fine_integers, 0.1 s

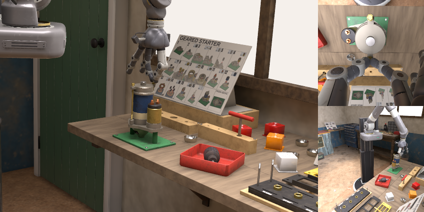R 477 284 1035, 0 0 -100, -49 87 0, 0, tips 0 -13 176, 30 111 168, 0 7 178, -30 110 168. Base. Camera 200 -1597 1382, 15 96 -23, 99 -15 5
47748,28398,103493,-7961,30341,39,0,0,-1330,17566,3034,11065,16797,0,690,17776,-3034,10980,16808,0,0,0

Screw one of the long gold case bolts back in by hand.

47686,28243,103416,-14762,27687,52,0,0,-1055,17450,3034,10981,16788,0,357,17634,-3034,10985,16803,1,7,1
